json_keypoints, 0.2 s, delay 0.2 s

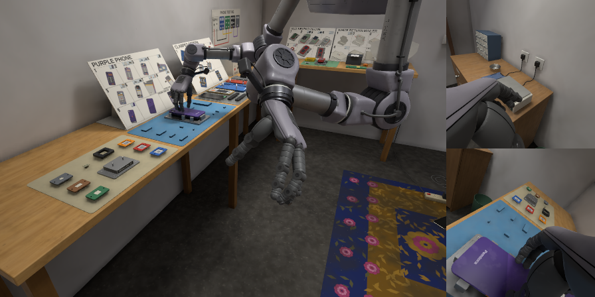R 477 -377 51, 0 1 -100, 59 81 1, 42, tips 15 19 124, 23 76 125, 5 77 125, -11 40 66, -27 38 59. L 386 430 206, 60 28 -75, 47 -88 5, 96, tips 15 12 123, 26 -105 124, 5 -106 125, -16 -106 122, -40 -102 103. Base. Camera 497 785 457, -14 -87 -48, -99 17 -1
{"right": {"points": [477.2, -378.2, 171.0, 459.0, -401.8, 50.8, 495.5, -351.9, 51.3], "thumb": [15.1, 19.2, 124.0], "index": [23.1, 75.5, 125.1], "middle": [5.0, 76.5, 125.0], "ring": [-11.3, 40.0, 65.8], "little": [-27.1, 37.7, 59.1]}, "left": {"points": [313.3, 396.5, 295.5, 412.8, 378.6, 208.6, 358.3, 480.8, 202.6], "thumb": [15.0, 12.0, 123.1], "index": [25.9, -105.4, 124.4], "middle": [5.0, -106.2, 125.3], "ring": [-16.1, -106.4, 121.7], "little": [-39.7, -102.0, 103.2]}, "base": [0.0, 0.0, 0.000]}

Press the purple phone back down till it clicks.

{"right": {"points": [468.6, -372.7, 168.4, 450.2, -398.5, 47.9, 489.4, -344.9, 48.8], "thumb": [15.0, 16.1, 124.2], "index": [23.3, 76.8, 125.2], "middle": [5.0, 77.8, 125.4], "ring": [-11.3, 40.7, 66.2], "little": [-27.1, 37.7, 60.1]}, "left": {"points": [313.4, 396.4, 295.6, 413.0, 378.6, 208.7, 358.4, 480.8, 202.7], "thumb": [15.0, 11.9, 123.1]}, "base": [0.0, -0.1, 0.000]}
